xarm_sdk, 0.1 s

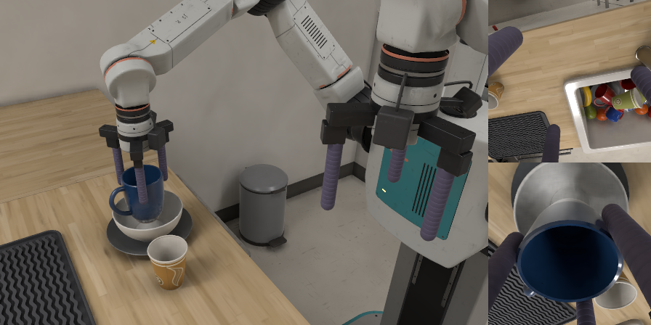R 606 -307 138, 0 0 -100, -99 -17 0, 85. L 462 172 342, 0 0 -100, 0 100 0, 116. Camera 831 442 652, -46 -72 -52, -85 53 1
right.set_servo_cartesian([605.7, -306.8, 137.6, -180.0, 0.0, -80.4])
right.set_gripper_position(625)
left.set_servo_cartesian([461.7, 171.8, 342.4, 180.0, -0.1, -179.9])
left.set_gripper_position(850)

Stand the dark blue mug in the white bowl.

right.set_servo_cartesian([605.5, -306.3, 112.7, -179.9, 0.0, -80.4])
right.set_gripper_position(553)
left.set_servo_cartesian([461.9, 171.6, 342.3, 180.0, -0.1, -179.9])
